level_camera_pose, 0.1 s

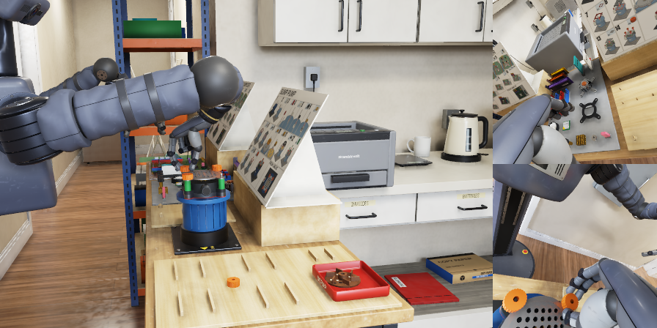R -160 253 1223, -3 100 1, -97 -3 26, 18, tips 15 29 124, 24 63 126, 6 62 125, -10 40 60, -21 40 54. L -320 206 1515, 0 100 0, -85 0 -53, 96, tips 15 12 123, 21 -106 124, 4 -106 125, -13 -107 122, -28 -104 102. Base. Camera 446, 0 20 98, 100 1 0
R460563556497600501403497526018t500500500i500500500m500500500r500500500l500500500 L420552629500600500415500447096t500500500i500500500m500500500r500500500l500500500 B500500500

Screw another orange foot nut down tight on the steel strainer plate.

R460563556498600502427497568004t501511497i499495499m500495498r500501498l500500499
